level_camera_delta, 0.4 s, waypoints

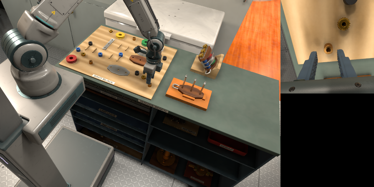R 104 723 717, 0 100 0, 41 0 91, 36. Base. Camera 1585, 6 76 65, 100 -7 0

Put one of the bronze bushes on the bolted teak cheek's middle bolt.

R502533502500500500500 B500500500
